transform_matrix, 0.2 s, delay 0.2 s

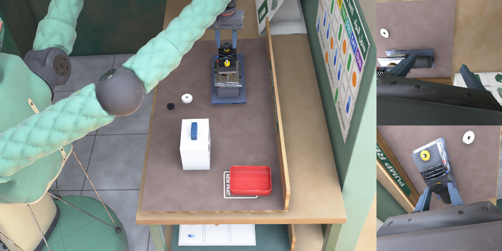R 663 460 190, 0 0 -100, -99 -13 0, 42. L 533 619 238, 0 0 -100, 0 100 0, 110. Camera 1005 -724 1125, -27 62 -73, 95 31 -9
right matrix: 0.131 -0.991 0.000 0.663 -0.991 -0.131 0.002 0.460 -0.002 0.000 -1.000 0.190; gripper: 0.042
left matrix: -1.000 -0.001 -0.002 0.533 -0.001 1.000 -0.002 0.619 0.002 -0.002 -1.000 0.238; gripper: 0.110

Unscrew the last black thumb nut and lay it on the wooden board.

right matrix: 0.131 -0.991 -0.001 0.664 -0.991 -0.131 0.002 0.459 -0.002 0.000 -1.000 0.189; gripper: 0.000
left matrix: -1.000 -0.001 -0.001 0.533 -0.001 1.000 -0.001 0.619 0.001 -0.001 -1.000 0.238
